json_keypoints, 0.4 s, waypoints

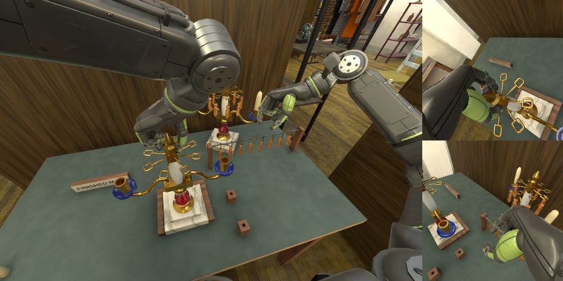R 440 -290 285, -26 47 -84, 87 49 0, 13, tips 15 27 124, 15 67 125, 7 44 73, -10 40 66, -22 39 59. L 383 -2 317, 0 0 -100, -56 -83 0, 30, tips 15 -24 124, 24 -69 125, 6 -69 125, -10 -40 66, -21 -39 60. Base. Head -15 42. Camera 102 -25 570, 72 -19 -67, -26 -97 0
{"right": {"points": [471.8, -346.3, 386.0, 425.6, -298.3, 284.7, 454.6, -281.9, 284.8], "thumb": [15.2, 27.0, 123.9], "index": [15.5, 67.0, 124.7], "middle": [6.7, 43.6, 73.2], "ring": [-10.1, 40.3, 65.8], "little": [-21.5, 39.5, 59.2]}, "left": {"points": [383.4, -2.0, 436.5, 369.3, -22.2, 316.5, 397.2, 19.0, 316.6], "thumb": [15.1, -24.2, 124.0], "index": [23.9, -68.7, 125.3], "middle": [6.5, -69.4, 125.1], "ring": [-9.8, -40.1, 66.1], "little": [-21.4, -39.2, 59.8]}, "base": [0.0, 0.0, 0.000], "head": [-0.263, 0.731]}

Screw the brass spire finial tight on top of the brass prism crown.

{"right": {"points": [475.6, -225.4, 397.3, 416.3, -141.7, 332.5, 448.6, -126.5, 332.5], "thumb": [14.9, 25.2, 124.6], "index": [15.2, 68.6, 125.5], "middle": [5.7, 43.6, 74.6], "ring": [-10.1, 40.3, 66.8], "little": [-20.7, 39.5, 59.6]}, "left": {"points": [383.8, -1.3, 436.3, 369.7, -21.3, 316.3, 397.3, 19.3, 316.4], "thumb": [15.3, -24.5, 123.9], "index": [23.8, -68.0, 125.3], "ring": [-9.9, -40.1, 66.3], "little": [-21.2, -39.2, 59.8]}, "base": [-0.1, 0.0, 0.000]}
